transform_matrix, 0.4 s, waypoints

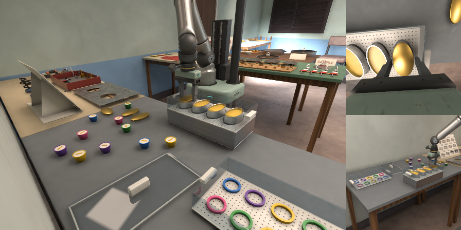R 440 193 118, 0 0 -100, 1 -100 0, 63. Base. Camera 1038 700 405, -63 -64 -43, -70 71 -4
matrix: 1.000 0.011 0.003 0.440 0.011 -1.000 0.001 0.193 0.003 -0.001 -1.000 0.118; gripper: 0.063
base: 0.000 0.000 0.000

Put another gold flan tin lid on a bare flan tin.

matrix: 1.000 0.011 0.003 0.454 0.011 -1.000 0.000 0.173 0.003 0.000 -1.000 0.175
